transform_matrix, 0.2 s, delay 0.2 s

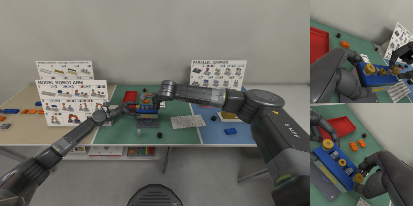R 527 -10 989, 0 -1 -100, 96 28 0, 19, tips 16 29 124, 24 63 125, 6 63 125, -10 40 65, -21 39 59. L 527 105 954, 0 -94 -34, -100 0 0, 53, tips 15 -13 124, 24 -81 126, 6 -81 125, -10 -43 56, -22 -42 51. Base. Head 0 45. Camera 75 0 1471, 71 0 -71, 0 -100 0
right matrix: -0.283 0.959 -0.004 0.527 0.959 0.283 -0.005 -0.010 -0.004 -0.005 -1.000 0.989; gripper: 0.019; thumb: 0.016 0.029 0.124; index: 0.024 0.063 0.125; middle: 0.006 0.063 0.125; ring: -0.010 0.040 0.065; little: -0.021 0.039 0.059
left matrix: -0.003 -1.000 -0.004 0.527 -0.344 0.004 -0.939 0.105 0.939 -0.002 -0.344 0.954; gripper: 0.053; thumb: 0.015 -0.013 0.124; index: 0.024 -0.081 0.126; middle: 0.006 -0.081 0.125; ring: -0.010 -0.043 0.056; little: -0.022 -0.042 0.051
base: 0.000 0.000 0.000
head: 0.001 0.784

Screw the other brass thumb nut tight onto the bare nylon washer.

right matrix: 0.484 0.875 0.001 0.528 0.875 -0.484 -0.004 -0.009 -0.003 0.003 -1.000 0.989; gripper: 0.003; thumb: 0.016 0.042 0.121; index: 0.023 0.054 0.123; middle: 0.006 0.057 0.122; ring: -0.010 0.040 0.061; little: -0.021 0.039 0.055
left matrix: -0.003 -1.000 -0.005 0.528 -0.344 0.005 -0.939 0.105 0.939 -0.001 -0.344 0.954; gripper: 0.038; thumb: 0.016 -0.028 0.122; index: 0.023 -0.074 0.124; middle: 0.006 -0.073 0.123; little: -0.021 -0.041 0.052
head: 0.000 0.784
